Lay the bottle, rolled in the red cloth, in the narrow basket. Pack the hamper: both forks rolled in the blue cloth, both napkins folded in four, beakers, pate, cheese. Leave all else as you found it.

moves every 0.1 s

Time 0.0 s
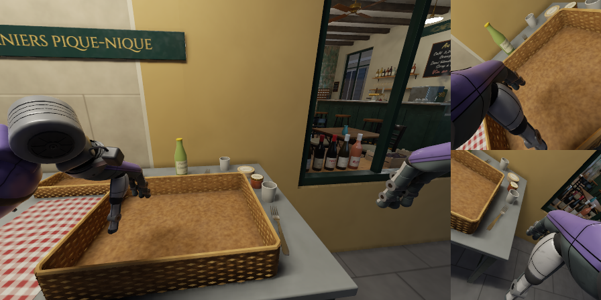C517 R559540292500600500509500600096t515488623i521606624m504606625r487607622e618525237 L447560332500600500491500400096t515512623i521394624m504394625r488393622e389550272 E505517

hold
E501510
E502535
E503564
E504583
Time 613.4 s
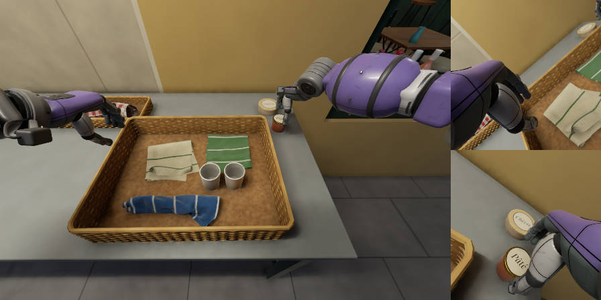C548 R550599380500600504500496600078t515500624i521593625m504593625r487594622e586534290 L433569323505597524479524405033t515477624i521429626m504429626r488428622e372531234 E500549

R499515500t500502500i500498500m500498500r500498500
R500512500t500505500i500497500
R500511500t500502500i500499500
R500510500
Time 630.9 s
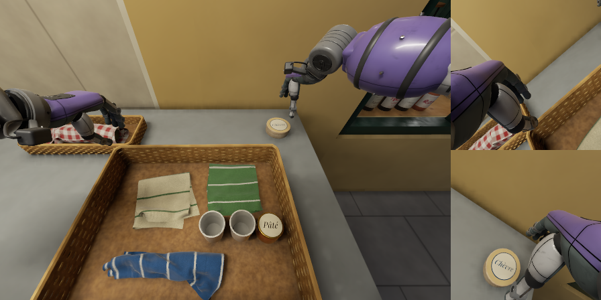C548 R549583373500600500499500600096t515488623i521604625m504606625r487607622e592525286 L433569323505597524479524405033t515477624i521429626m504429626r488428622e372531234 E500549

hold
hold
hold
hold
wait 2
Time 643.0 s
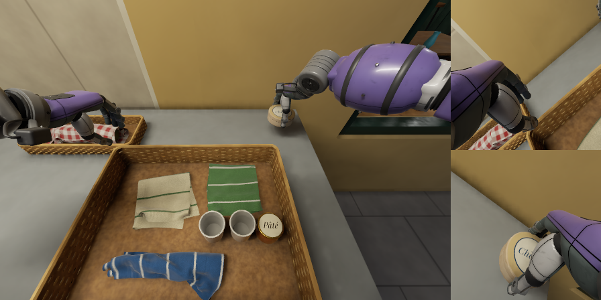C548 R545594372500600500495500600084t515499625i520598626m504598625r488596622e590530287 L433569323505597524479524405033t515477624i521429626m504429626r488428622e372531234 E500549

R493481488500492500500
R493482489500492500500
R493481490500491500500
R493482490500492500500e505490496
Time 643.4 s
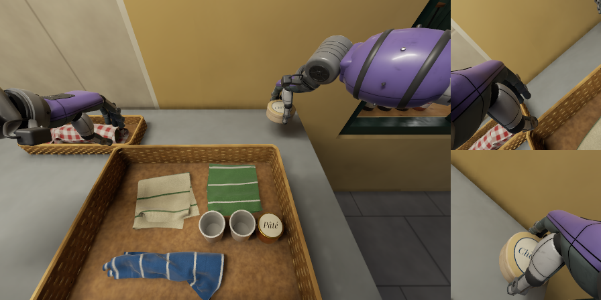C548 R542585366500600500481500598084t515499625i520598626m504598625r488596622e594527285 L433569323505597524479524405033t515477624i521429626m504429626r488428622e372531234 E500549

R493483490500493500500e505488495
R496490493500495500500e503493497
Re501498499
hold
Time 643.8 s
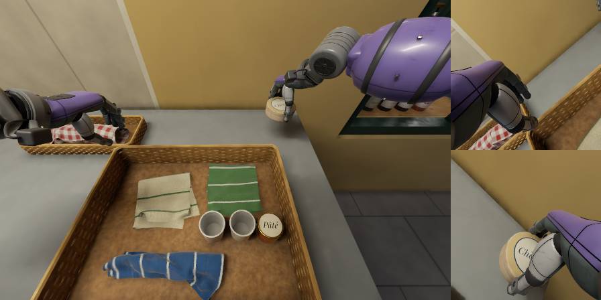C548 R540582364500600500475500597084t515499625i520598626m504598625r488596622e595524284 L433569323505597524479524405033t515477624i521429626m504429626r488428622e372531234 E500549

Rt500508500i501494501m499498500
R500499500 B499500500
B492499500
B479498500
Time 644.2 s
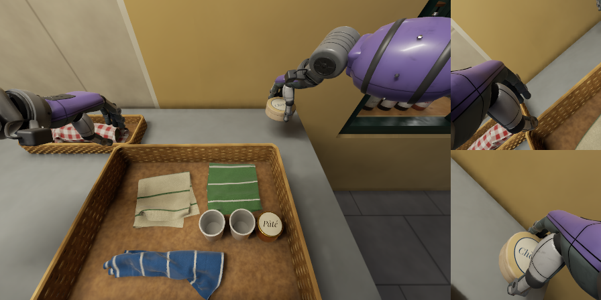C549 R540582364500600500475500597084t515499624i522597626m503598625r488596622e595524284 L433569323505597523479524405033t515477624i521429626m504429626r488428622e372531234 E500549

B465497500
B453496501
B444495501
B440495501
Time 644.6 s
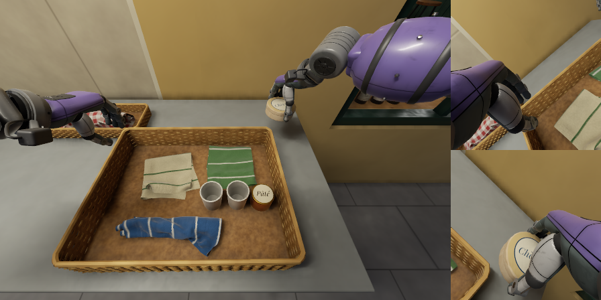C548 R540582364500600500475500597084t515499624i522596626m503598625r488596622e595524287 L433569323505597524479524405033t515477624i521429626m504429626r488428622e372531237 E500549

R500499499 B442495500
B448496500
B455496500
B468497501
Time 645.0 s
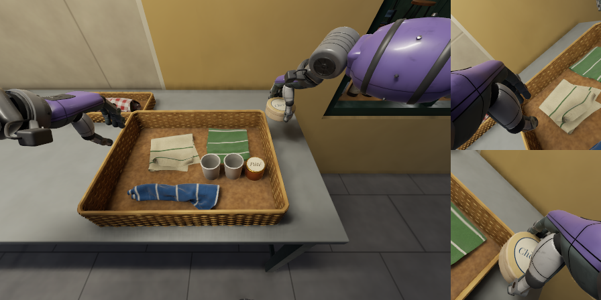C548 R540581364500600501475499597084t515499624i522596626m503598625r488596622e595524286 L433569323505597524479525405033t515477624i521429626m504429626r488428622e372531237 E500549

Rt501508501i498495501m501498500 B482498500
hold
hold
hold
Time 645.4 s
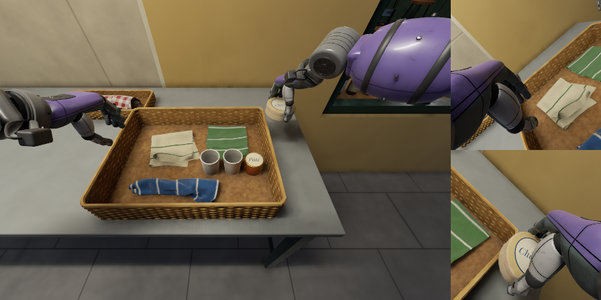C549 R540582364500600500475500597084t516498624i520597626m504597625r488596622e595524283 L433569323505597524479524405033t515477624i521429626m504429626r488428622e372531233 E500549

hold
hold
hold
hold
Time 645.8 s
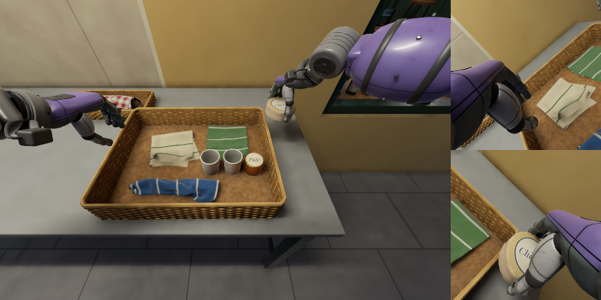C548 R540582364500600500475500597084t516498624i520597626m504597625r488596622e595524284 L433569323505597524479524405033t515477624i521429626m504429626r488428622e372531234 E500549

R495500490500493500500
R489499479500486500500
R487499476500483500500
R487499476500482500500t499508501i500495501
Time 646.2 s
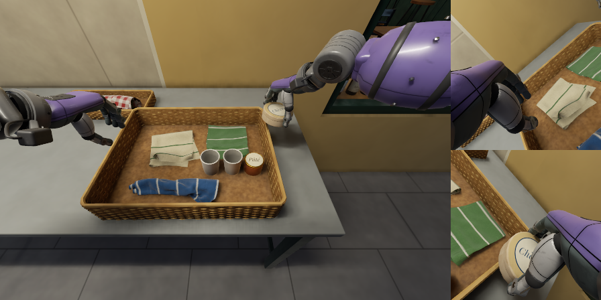C548 R536582356500600501456500590084t516498624i520597626m504597625r487596622e598525281 L433569323505597524479524405033t515477624i521429626m504429626r488428622e372531234 E500549

R488500476500482500500
R488500476500483500500
R488499476499483500500
R488499476499483500500e505499495
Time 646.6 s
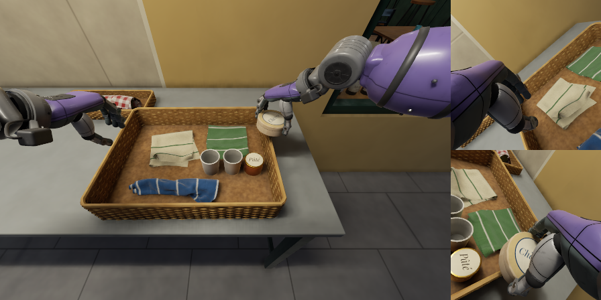C548 R530581346500600500434500575084t515498624i520597626m504597625r487596622e602526278 L433569323505597524479524405033t515477624i521429626m504429626r488428622e372531234 E500549

R487500477500483500500e504499496
R487500476500483500500e504500496
R487499476499483500500e503501497
R488499477499483500500e502502498
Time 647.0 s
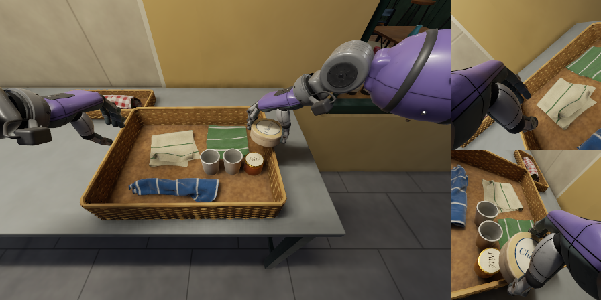C548 R525581335500600500417500556084t515498624i520597626m504597625r487596622e603525277 L433569323505597524479524405033t515477624i521429626m504429626r488428622e372531234 E500549

R488500476500483500500e502502498
R488500476500483500500e500502500
R487500476499483500500e498502502
R487500477499483500500
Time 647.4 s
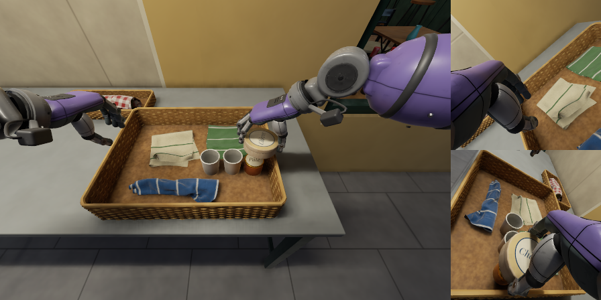C548 R520582326500600500407500536084t515498624i520597626m504597625r487596622e603527276 L433569323505597524479524405033t515477624i521429626m504429626r488428622e372531234 E500549

R487500476500483500500
R488501476500483500500
R489502477499483500500
R490503480499484500500
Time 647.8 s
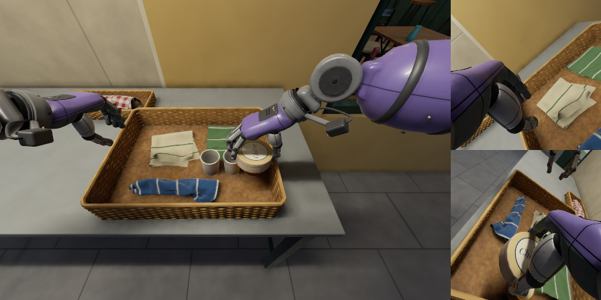C548 R515583315500600500400500508084t515498624i520597626m504597625r487596622e602528278 L433569323505597524479524405033t515477624i521429626m504429626r488428622e372531234 E500549

R492506482500490500500
R492509483
R494511486e500501500
R496512489e500501500
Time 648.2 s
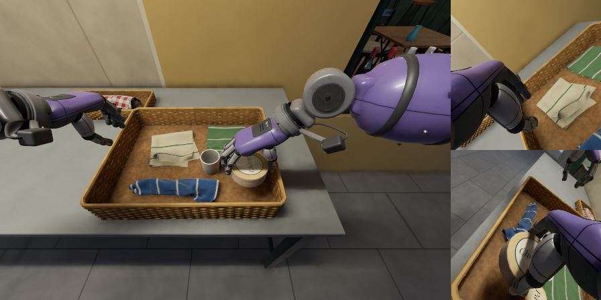C548 R512587308500600500400500502084t515498624i520597626m504597625r487596622e602530278 L433569323505597524479524405033t515477624i521429626m504429626r488428622e372531234 E500549

R498512493e501504499
R499513495t501509501i500495501m500499501e501505499
R499513497
R499514498
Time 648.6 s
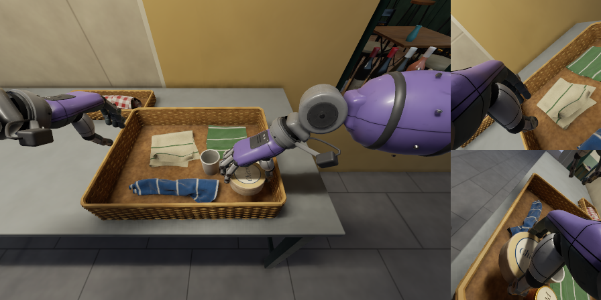C548 R511593306500600500400500502084t515499624i521597626m504598626r487596622e602532278 L433569323505597524479524405033t515477624i521429626m504429626r488428622e372531234 E500549

R500513499
R500512500
R500508500
hold
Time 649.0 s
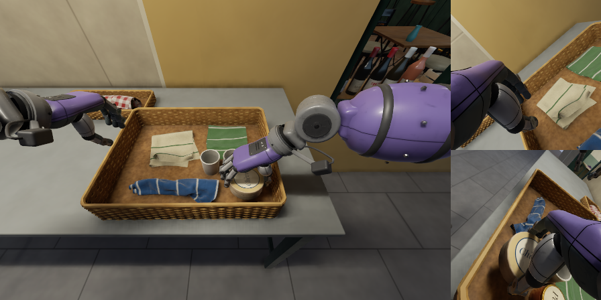C548 R511597306500600500400500502084t515499624i521597626m504598626r487596622e601534278 L433569323505597524479524405033t515477624i521429626m504429626r488428622e372531234 E500549

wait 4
R500499501
hold
hold
hold
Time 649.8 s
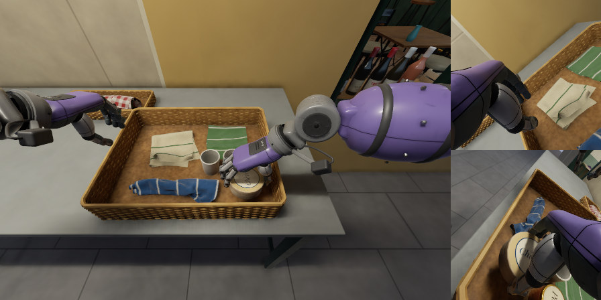C548 R511597307500600500400500502084t515499624i521597626m504598626r487596622e601534278 L433569323505597524479524405033t515477624i521429626m504429626r488428622e372531234 E500549

R500506500
R500513500
R500516500
R500516500
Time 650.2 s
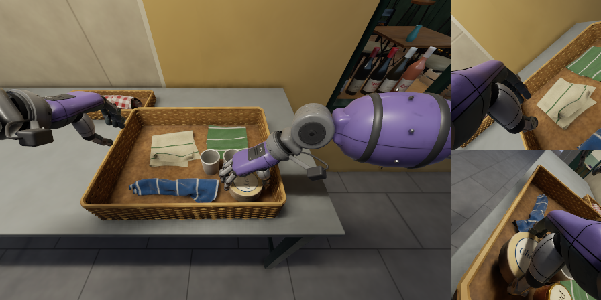C548 R511602307500600500400500502084t515499624i521597626m504598626r487596622e601537279 L433569323505597524479524405033t515477624i521429626m504429626r488428622e372531234 E500549

R500516500
R500514500e497505502
R500510500e498501502
R500506500
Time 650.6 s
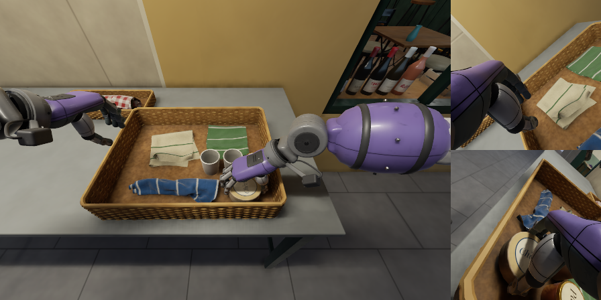C548 R511607307500600500400500502084t515499624i521597626m504598626r487596622e600539279 L433569323505597524479524405033t515477624i521429626m504429626r488428622e372531234 E500549

R500504500
R500504500
R500503500
R500503500
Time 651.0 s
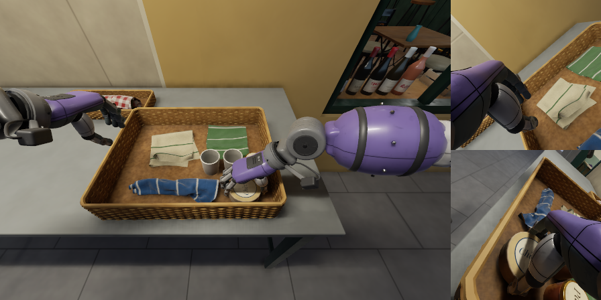C548 R511609307500600500400500502084t515499624i521597626m504598626r487596622e599540279 L433569323505597524479524405033t515477624i521429626m504429626r488428622e372531234 E500549

R500503500
R500503500
R500502500
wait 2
R500501500t501504501i500497501m500499500
Rt501500500i500499500m500499500
Rt500499500i500501500m500501500r500501500
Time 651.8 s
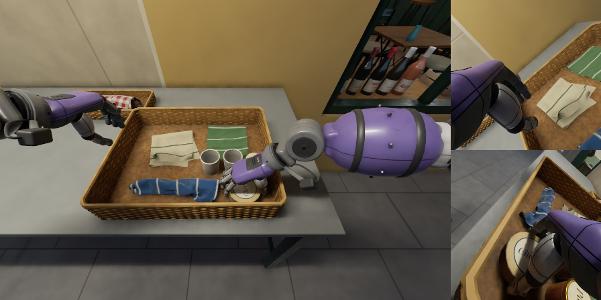C548 R511610307500600500400500502086t515497624i521598626m504598626r487596622e599540279 L433569323505597524479524405033t515477624i521429626m504429626r488428622e372531234 E500549

Rt500499500i500501500m500502500r500502500
hold
Rt500499500i500500501m500502500r500502500
Rt500493499i500504499m500506500r500507500
Ri500505498m500504499r500507500
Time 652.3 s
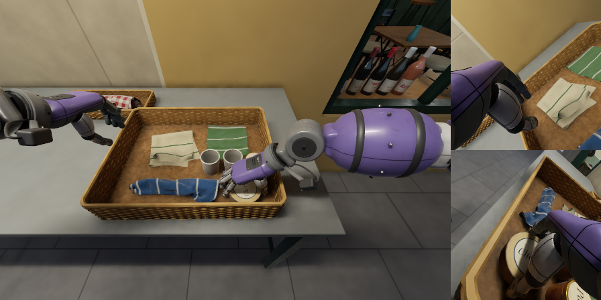C548 R511610307500600500400500502096t515492624i521602625m504603626r487602622e599540279 L433569323505597524479524405033t515477624i521429626m504429626r488428622e372531234 E500549

Ri500505498m500503499
Ri500505498
Ri500506498
hold
Ri500503499
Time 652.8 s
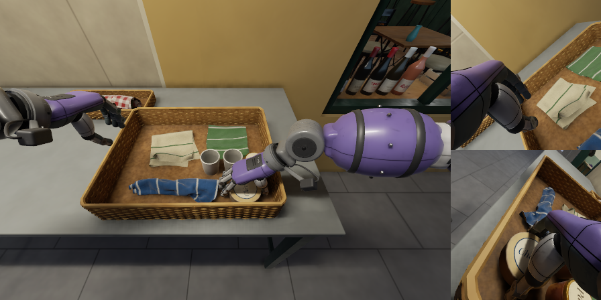C548 R511611307500600500400500502096t515489623i521608623m504604625r487604622e599540279 L433569323505597524479524405033t515477624i521429626m504429626r488428622e372531234 E500549

Ri500498501
Ri500496501
Ri500497501
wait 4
R500497500
R500494500
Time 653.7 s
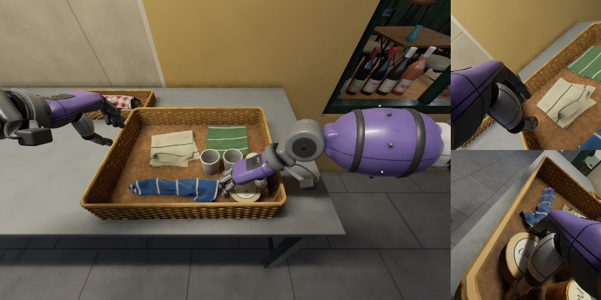C548 R511610307500600500400500502096t515489623i521604625m504604625r487604622e599540279 L433569323505597524479524405033t515477624i521429626m504429626r488428622e372531234 E500549

R500491500
R500490500
R500490500
R500490500
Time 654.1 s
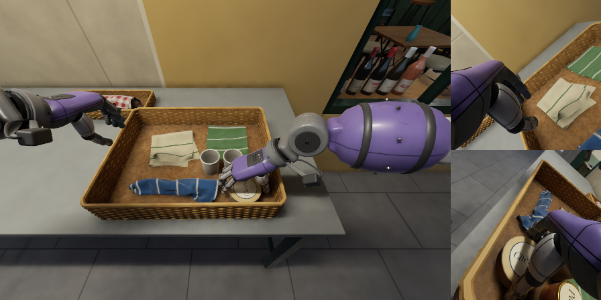C548 R511606307500600501400500502096t515489623i521604625m504604625r487604622e600538279 L433569323505597524479524405033t515477624i521429626m504429626r488428622e372531234 E500549

R500486500
R500478500
R500472500
R500471500e502485499
